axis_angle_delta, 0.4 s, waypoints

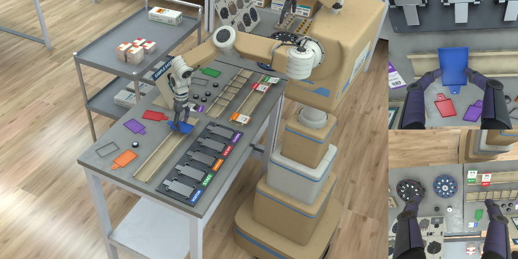R 325 -329 322, 0 1 -100, 0 100 1, 126, tips 0 -74 146, 0 74 147. L 462 377 50, 0 0 -100, -11 99 0, 40, tips 0 28 146, 0 -29 147. Base. Camera -354 1448 1204, 43 -61 -66, -82 -57 0

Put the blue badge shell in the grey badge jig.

right position: 0.0 0.0 0.0; thumb: 0.0 0.0 0.0; index: 0.0 0.0 0.0
left position: -7.7 11.1 1.9; rotation: 0.01 0.97 0.25 0.1; gripper: 2.6; thumb: 0.0 -1.5 -0.5; index: 0.0 2.3 -0.8
